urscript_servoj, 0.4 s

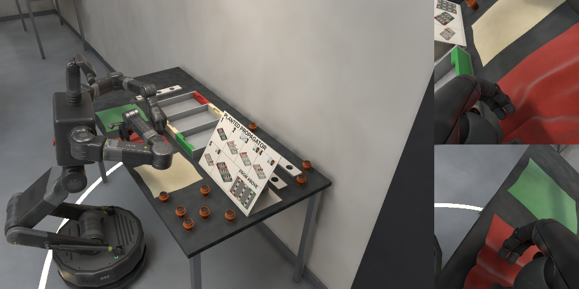R joints 89 23 -83 131 81 -63 6, 257 57 37, 0 -2 -100, -22 98 -2, 33, tips 15 23 125, 24 70 125, 6 71 126, -10 40 66, -21 39 59. L joints 85 49 -75 117 92 -62 -14, 430 90 39, -1 1 -100, -20 98 1, 32, tips 15 -23 124, 23 -70 125, 6 -70 125, -10 -40 66, -22 -39 60. Torso joints 178. Base. Camera 140 -1580 1157, 29 76 -59, 93 -36 1
servoj([1.5478, 0.3945, -1.4495, 2.2920, 1.4065, -1.0962, 0.0978]) # right
rq_move(168) # right
set_thumb([0.015, 0.023, 0.125]) # right
set_index([0.024, 0.070, 0.125]) # right
set_middle([0.006, 0.071, 0.126]) # right
set_ring([-0.010, 0.040, 0.066]) # right
set_little([-0.021, 0.039, 0.059]) # right
servoj([1.4903, 0.8579, -1.3056, 2.0369, 1.6014, -1.0907, -0.2413]) # left
rq_move(169) # left
set_thumb([0.015, -0.023, 0.124]) # left
set_index([0.023, -0.070, 0.125]) # left
set_middle([0.006, -0.070, 0.125]) # left
set_ring([-0.010, -0.040, 0.066]) # left
set_little([-0.022, -0.039, 0.060]) # left
set_torso([0.178])
set_base([0.000, 0.000, 0.0000])

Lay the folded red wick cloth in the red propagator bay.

servoj([1.5494, 0.3968, -1.4723, 2.2918, 1.3924, -1.0763, 0.0987]) # right
set_thumb([0.015, 0.023, 0.124]) # right
set_index([0.024, 0.071, 0.125]) # right
set_ring([-0.011, 0.040, 0.066]) # right
servoj([1.4786, 0.8563, -1.3105, 2.0333, 1.5901, -1.0802, -0.2465]) # left
rq_move(170) # left
set_index([0.024, -0.070, 0.125]) # left
set_middle([0.006, -0.071, 0.125]) # left
set_ring([-0.010, -0.041, 0.066]) # left
set_little([-0.021, -0.039, 0.060]) # left
